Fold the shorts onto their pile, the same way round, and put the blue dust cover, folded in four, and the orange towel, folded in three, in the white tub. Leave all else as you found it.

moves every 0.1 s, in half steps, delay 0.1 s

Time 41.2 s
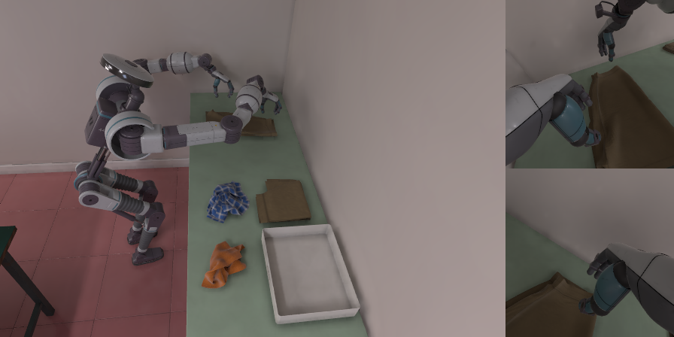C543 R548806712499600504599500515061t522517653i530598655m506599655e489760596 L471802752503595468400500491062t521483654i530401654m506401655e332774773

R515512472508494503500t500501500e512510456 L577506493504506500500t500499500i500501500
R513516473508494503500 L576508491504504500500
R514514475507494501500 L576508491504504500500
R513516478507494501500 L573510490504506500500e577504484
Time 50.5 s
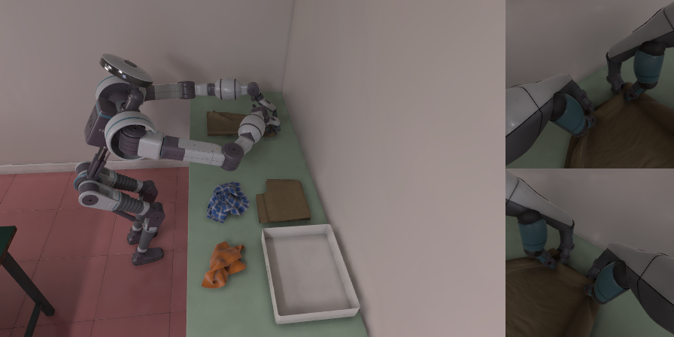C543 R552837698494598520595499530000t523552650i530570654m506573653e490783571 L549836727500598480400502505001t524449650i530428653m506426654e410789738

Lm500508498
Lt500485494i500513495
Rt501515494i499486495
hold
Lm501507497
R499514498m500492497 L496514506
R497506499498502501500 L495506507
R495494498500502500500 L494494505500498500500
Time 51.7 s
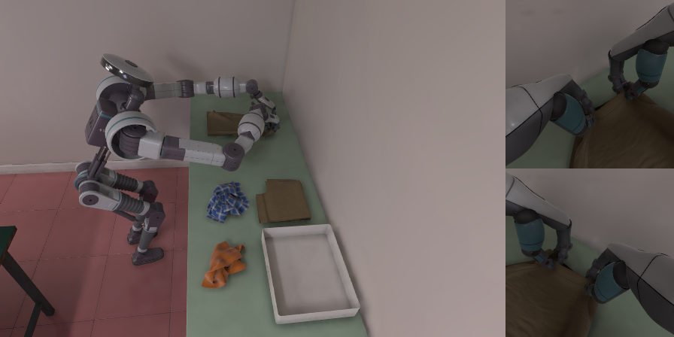C543 R551831698497598520596497529000t523552651i531570654m506568653e491782569 L547830727503598480400504505000t524449650i531429653m506431652e407788740

R486440498500500491500t500508498i499490497m500498500e507470487 L482440500501500493500
R485442496501500493500t500510496i499489496m500497499e507472487 L480440501501500493500t500485494
R482444496501500493500t500514495i499487495m500496498 L480442501501500493500
R482442496500500491500t501516493i499485494m500495497 L480440501500500491500i498514495
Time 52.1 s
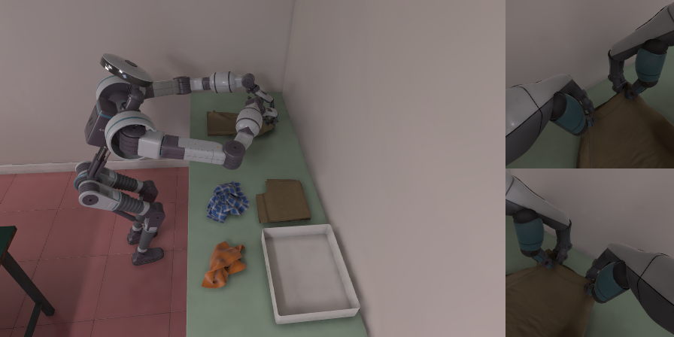C543 R547819697503598521595490529000t523552651i531570654m506568653e492777566 L543817727508598481401509505000t524449650i531429653m506431652e402785746

R480442496500500491500t501517493i498484494 L478442500500500491500e471484526
R479444497501500493500 L478444500501500493500i499514495m500504499e471480526
R479446497501500493500m501495498 L478446500501500493500t501484494
R479454495501500493500 L480452501501500493500
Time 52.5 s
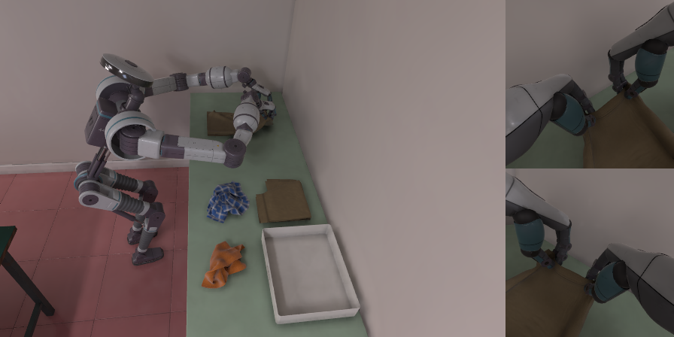C543 R543806697510597522594484529000t523552651i529570654m506567653e493772564 L539805726514597481401515505000t523449650i530429654m506431653e396782751

R485464496500500496500i500484494e503480492 L485462501i499515495
R491474496499500498500t502518493 L487472502500500496500m500504498
R496486497499500498500
Rt501518493 L497496504t501483493
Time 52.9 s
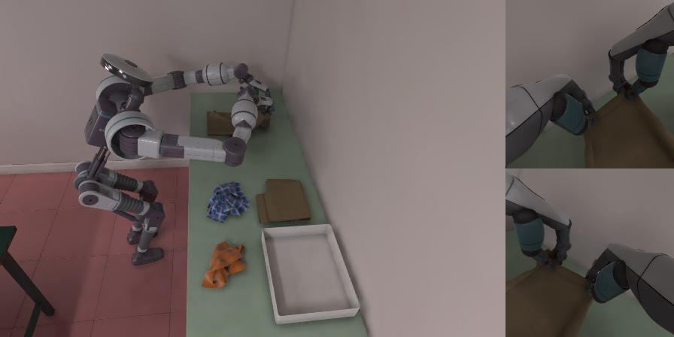C543 R540799696513597522594481529000t523552651i530570655m506567653e494768563 L536798726518597482402520505000t523449651i529429654m506432653e392780754

Li500515494m500504498
hold
hold
R499498498 L499496503
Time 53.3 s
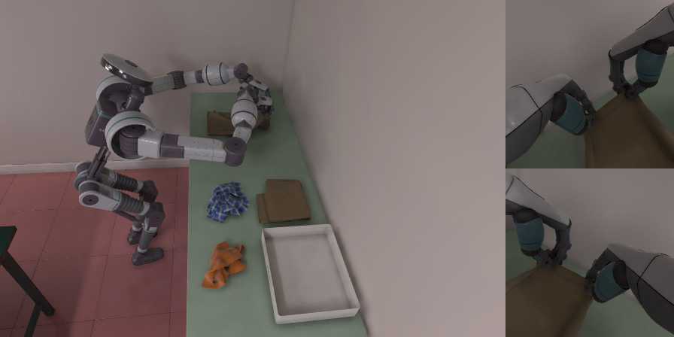C543 R540799697513597522594481529000t523552651i530570655m506567653e494768563 L536798726518597481402519505000t523449651i530429654m506432653e392780754

R495490498 L494488501
R489480496501500497500 L488478499501498497500
R482466496502500495500 L481466498502498495500
R475456495501498493500 L474456497501498493500
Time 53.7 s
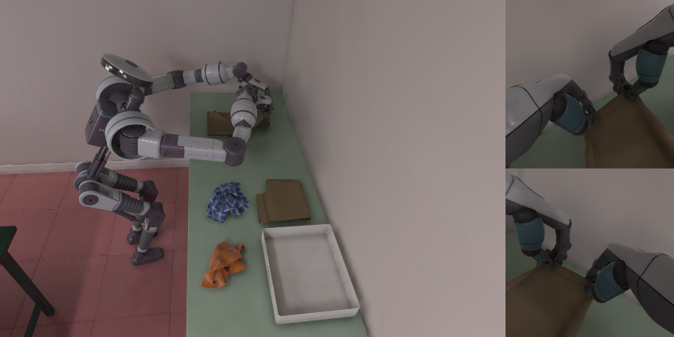C543 R539796696515596522593479529000t523552651i530570655m506567653e494767562 L535795726520596482402521504000t524449651i530429654m506432652e391780755

R470448495500498491500e503474492 L470446495500500491500
R468444494502498490500e504470489 L468442494502500490500
R468442494502498490500e503472492 L467440492502498490500
R470444493500498491500e502474495 L466442490503498492500
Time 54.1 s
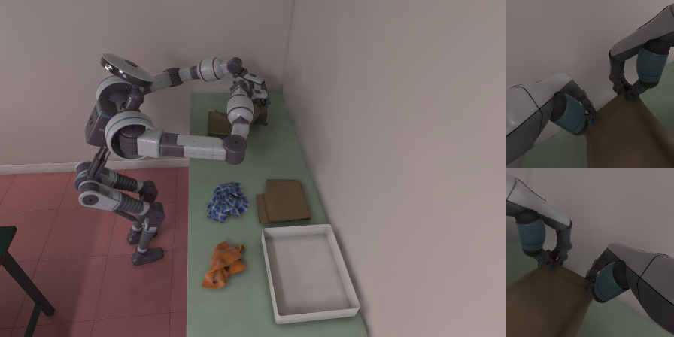C543 R532785695521595524591472530000t523552651i530570655m506567653e494763560 L529784724526595483404527504000t524449651i530429654m506432652e385778759

R471440492500498491500t500512496i499488496m500497499e502472495 L468440489500498491500
R470444490501498493500t499505498i499492497m500499500e502474490 L468442489500498491500t500485495i499514495m501503499
R471442492503498492500t500507498i499491497e501472493 L467444488502500490500t501483493i499515494m501504498
R470442493502498490500t500510497i500489496m500497499 L469442487503500492500t501482493
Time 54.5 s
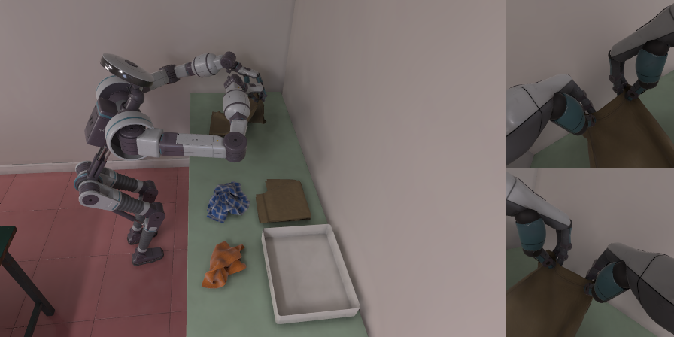C543 R526773693527593525589466531000t523551652i530570655m506567653e495757559 L522771722533593485406534502000t523449651i530429654m506432653e379775762

R469442491500496491500t501513495i500488495 L467442488501498493500i499516494
R469442491501494493500t501515494i499486495m500495498 L467442488501496493500
R470442488501496493500t501518493i499485494m500495497e499470489 L467442488501494493500e479478513
R468444485501496493500t501520492i499483493m500494497e499468489 L465442484501496493500e481476512
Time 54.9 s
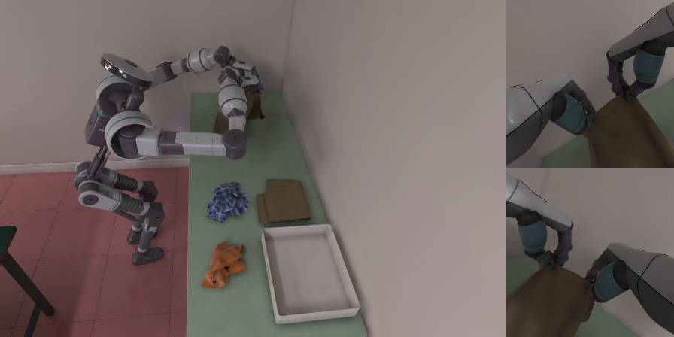C543 R520760692532591527585460533000t523551652i530569655m506566654e495752557 L515759720539591487408540501000t523449651i529429654m506432653e374772765

R468442485501494493500e502470486 L465442484503496492500e482482509
R470442484501494493500e500472487 L467442483503496492500e486484507
R471440483503496492500e500470487 L469442482501496493500e487482506
R473444482503496492500e500472487 L469444482501496493500e489478505
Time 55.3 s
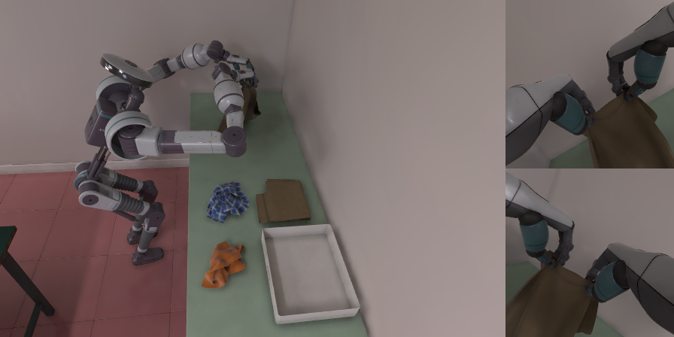C543 R513747689536588529582455536000t522552652i530569655m505565653e495746555 L508746716545588490411546498000t523449651i529429655m506432653e370767767

R477446480501494493500e496474488 L470446481501494493500
R481446480501494493500e496474484 L474444479501494493500
R487444479501494493500e496476479 L480446479502494495500
R494446479501494493500e496478475 L484446477504494494500
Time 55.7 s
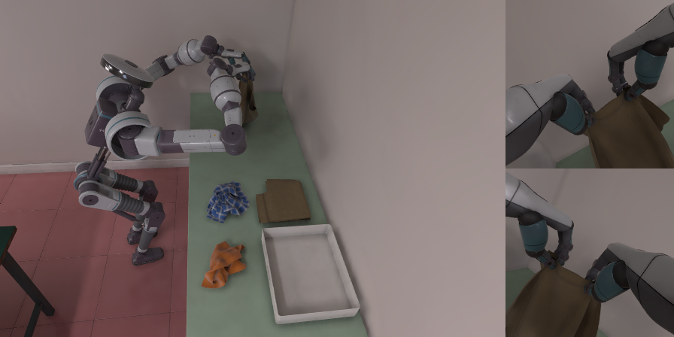C543 R509735685540586532577449538000t522552652i530569655m505565653e494740551 L502734712551586492414550495000t523448651i529429655m506432653e369763768

R496448475502492495500e495478469 L484448472504494494500
R498450470502492495500 L486452467502492495500
R500446464504490494500 L490448462502490495500
R501450462502490495500 L492448457504490494500
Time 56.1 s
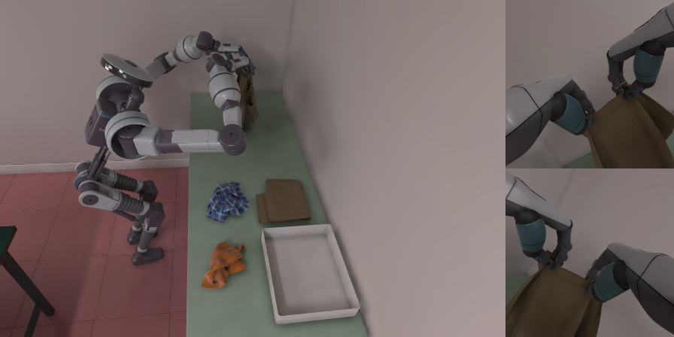C543 R508724679542583535573445542000t522552652i530569655m505565653e493736545 L499723706555583496417554491000t523448651i529429655m506432653e372758767

R503448456502490495500 L493450454504490494500
R504450453502490495500e488488445 L493452450502490495500
R504454455504492494500 L496456453503490496500e542462481
R504460460503492496500 L498460456503492496500e538464481
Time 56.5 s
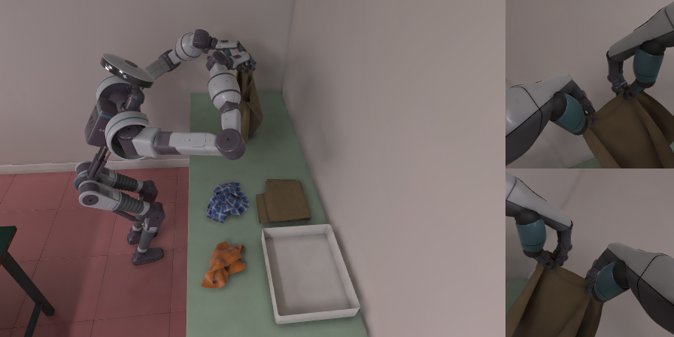C543 R509713670543581540567442546000t522552652i530569655m505565653e491733535 L498712696559581502420558485000t523448651i529429655m506432653e381752764

R502470468501494497500 L499468467503494496500e529470483
R502480477501496497500 L500480478
R502490490 L501490488501498497500
hold
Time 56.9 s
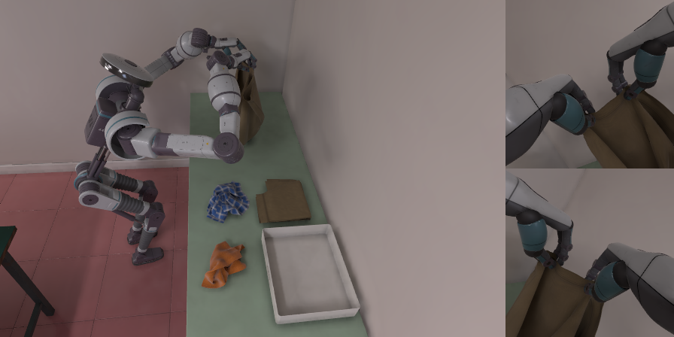C543 R509707664543579542564440548000t522552652i530569655m505565653e489732527 L498706690560580505422560483000t523448651i529429655m506432653e388745760

L499500503500500500500
R498498501 L498500501
hold
hold
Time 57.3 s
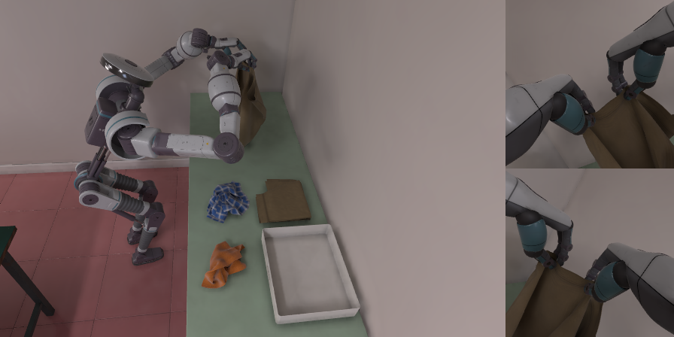C543 R510707664543580542564440548000t522552652i530569655m505565653e489732526 L498706690560580505422560483000t523448651i529429655m506432653e388745760

R499498498
R499498498 L499500498
hold
hold
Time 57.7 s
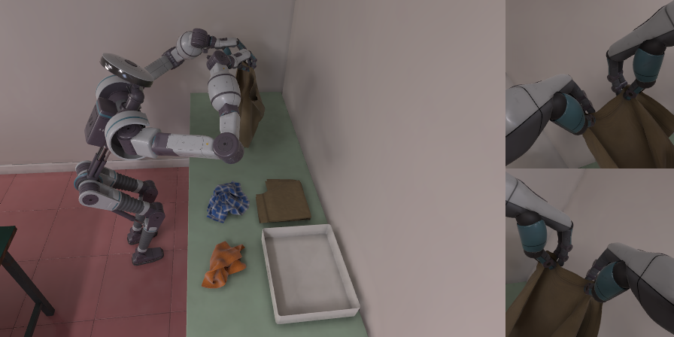C543 R509707664543580542564440548000t522552652i530569655m505565653e489732526 L498706690560580505422560483000t523448651i529429655m506432653e388745760

hold
hold
hold
hold
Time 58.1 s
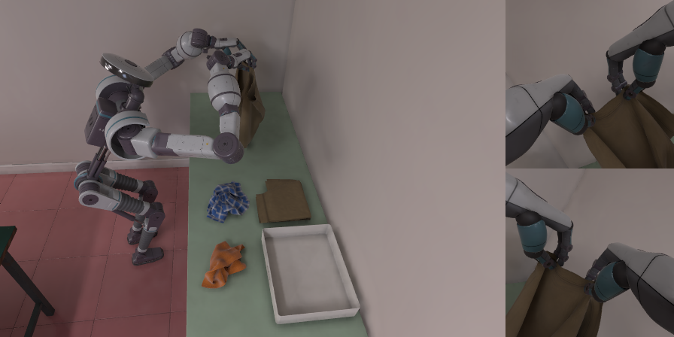C543 R509707664543580542564440548000t522552652i530569655m505565653e489732526 L498706690560580506422560483000t523448651i529429655m506432653e388745760

hold
hold
hold
hold
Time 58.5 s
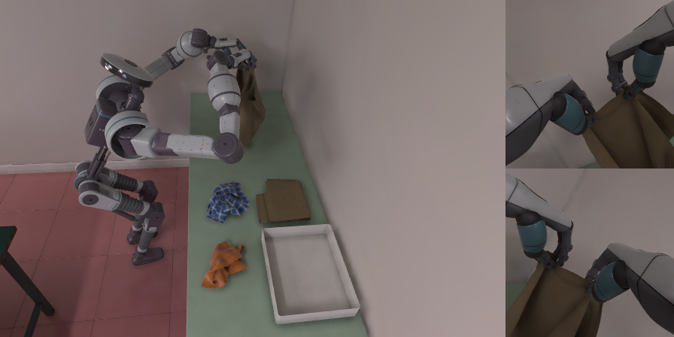C543 R509707664543580542564440548000t522552652i530569655m505565653e489732526 L498706690560580506422560483000t523448651i529429655m506432653e388745760

hold
hold
hold
hold
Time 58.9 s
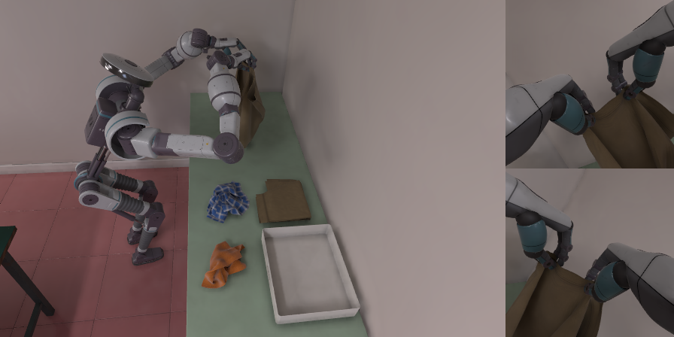C543 R509707664543580542564440548000t522552652i530569655m505565653e489732526 L498706690560580506422560483000t523448651i529429655m506432653e388745760

hold
L500498500
hold
hold
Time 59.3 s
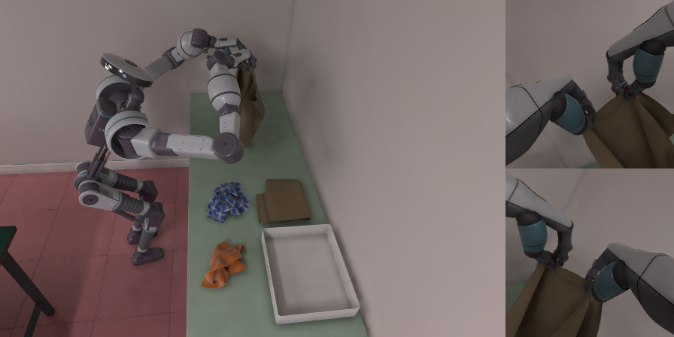C543 R509707664543580542564440548000t522552652i530569655m505565653e489732526 L498706690560580506422560483000t523448651i529429655m506432653e388745760

hold
hold
hold
hold
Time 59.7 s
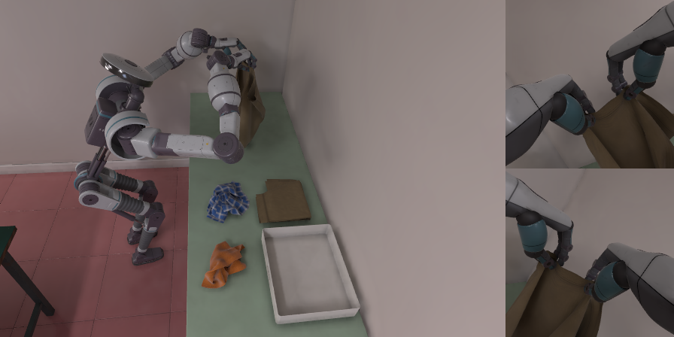C543 R509707664543580542564440548000t522552652i530569655m505565653e489732526 L498706690560580506422560483000t523448651i529429655m506432653e388745760

hold
hold
hold
hold
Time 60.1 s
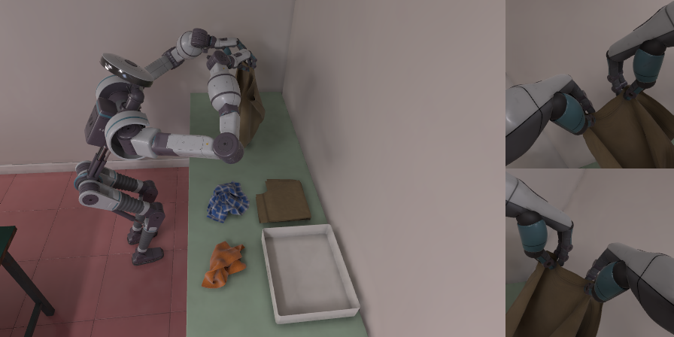C543 R509707664543580542564440548000t522552652i530569655m505565653e489732526 L498706690560580506422560483000t523448651i529429655m506432653e388745760

hold
hold
hold
hold
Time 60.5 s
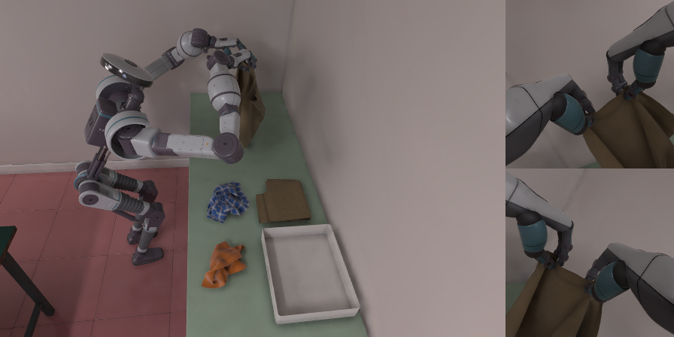C543 R509707664543580542564440548000t522552652i530569655m505565653e489732526 L498706690560580506422560483000t523448651i529429655m506432653e388745760

hold
hold
hold
hold
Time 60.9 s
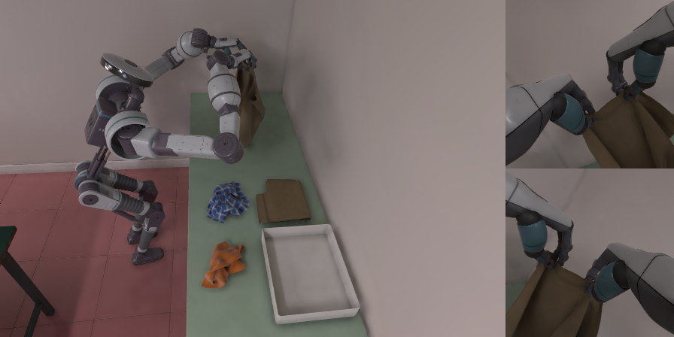C543 R509707664543580542564440548000t522552652i530569655m505565653e489732526 L498706690560580506422560483000t523448651i529429655m506432653e388745760

hold
hold
hold
hold
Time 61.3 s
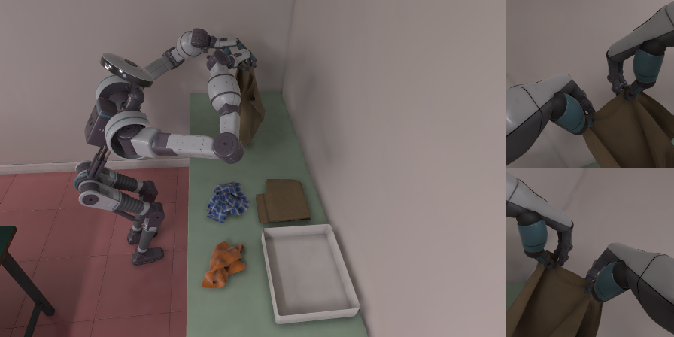C543 R509707664543580542564440548000t522552652i530569655m505565653e489732526 L498706690560580506422560483000t523448651i529429655m506432653e388745760

hold
hold
hold
hold
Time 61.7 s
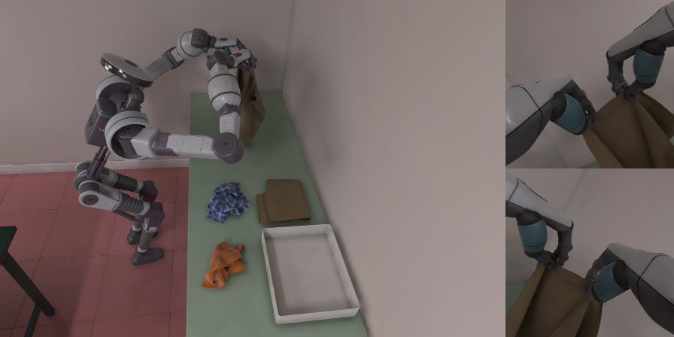C543 R509707664543580542564440548000t522552652i530569655m505565653e489732526 L498706690560580506422560483000t523448651i529429655m506432653e388745760

hold
hold
hold
hold
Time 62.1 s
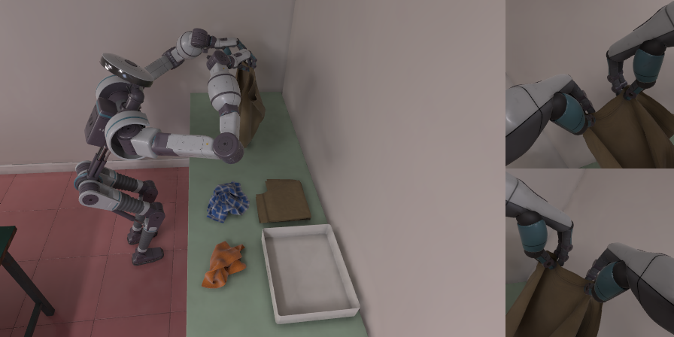C543 R509707664543580542564440548000t522552652i530569655m505565653e489732526 L498706690560580506422560483000t523448651i529429655m506432653e388745760

hold
hold
hold
Rt501516494i500486495m501497499
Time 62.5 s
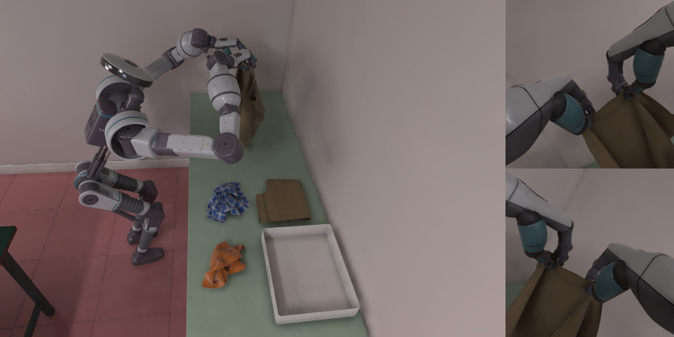C543 R509707664543580542564440548000t522552652i530569655m505565653e489732526 L498706690560580506422560483000t523448651i529429655m506432653e388745760

Rt500505498i500493498m501502500
Rt499495501i500501500m500506501
Rt499493501i500503500m500506501
Rt499493501i500503500m500505501
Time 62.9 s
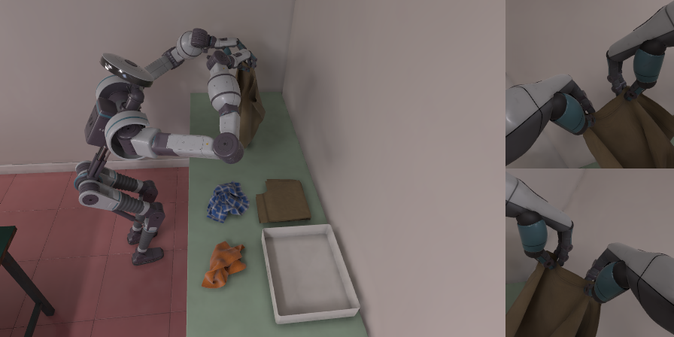C543 R509707664543580542564440548001t522548653i530569655m506569654e489732526 L498706690560580506422560483000t523448651i529429655m506432653e388745760

Rm500502501
Rt500496500i500503500m500504500
Ri500504500
hold
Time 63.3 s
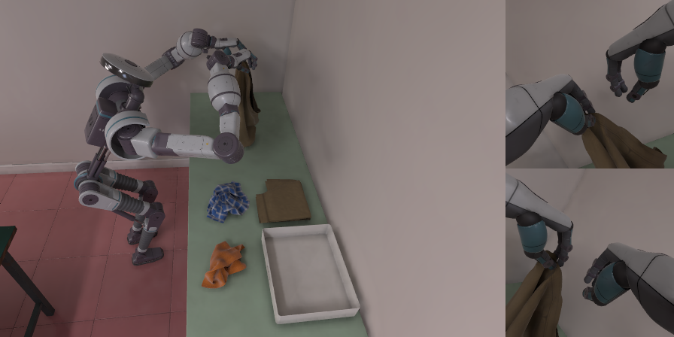C543 R509707664543579542564440548012t521541653i530573655m506574655e489732526 L498706690560580506422560483000t523448651i529429655m506432653e388745760

Rt500500501i500501500
Rt500497500i500503500m500503500
Ri500504500m500504500
Rm500503500
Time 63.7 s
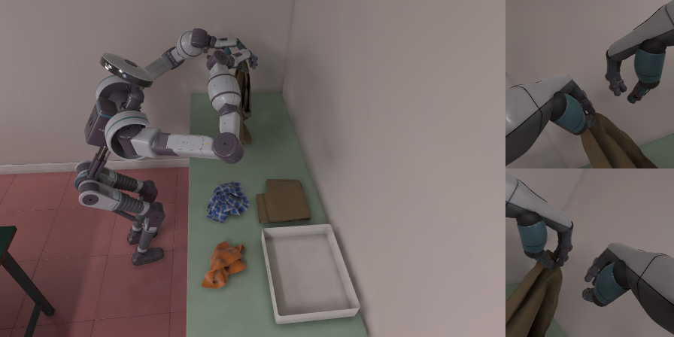C543 R509707664543579542564440548017t521539653i530577655m506577654e489732526 L498706690560580506422560483000t523448651i529429655m506432653e388745760

Rt500499500i499500500m500500501
Rt500497500i500502500m500502500
Rt500496500i500504500m500504500
hold
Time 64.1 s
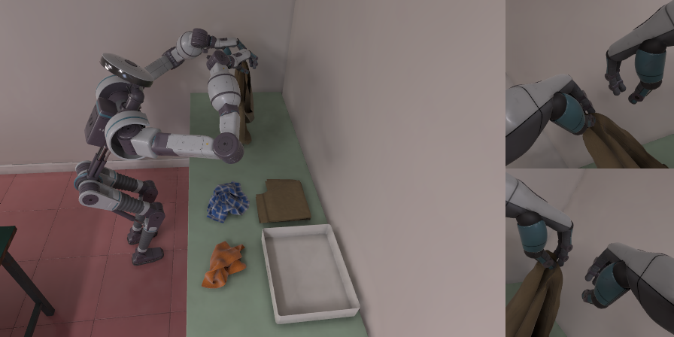C543 R509707664543580542564440548023t521536653i530580655m506580655e489732526 L498706690560580506422560483000t523448651i529429655m506432653e388745760

hold
hold
hold
Rt500496500i500503500m500503500
